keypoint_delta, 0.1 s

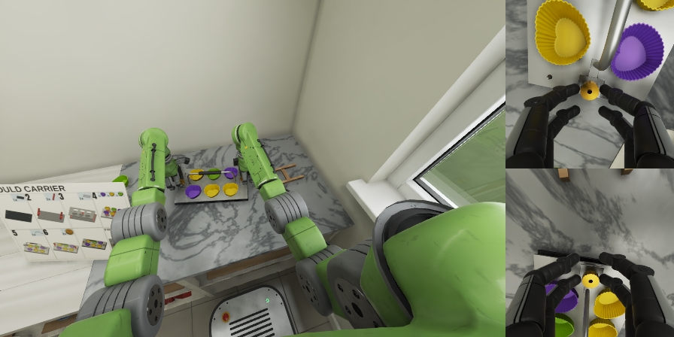R -29 635 496, 0 100 0, 26 0 -96, 27, tips 18 -21 147, 18 21 147, -18 22 147, -18 -22 147. L -350 636 465, 0 100 0, 26 0 -96, 27, tips 19 21 147, 18 -22 147, -18 -22 147, -18 22 146. Base. Head -17 49. Camera 680, 0 76 65, 100 0 0

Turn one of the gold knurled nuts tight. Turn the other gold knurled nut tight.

R496500507486499481514499519t500505500i500494500m500494500r500505500 L505500493507499524492500473t500495500i500505500m500505500r500496500 B500500500
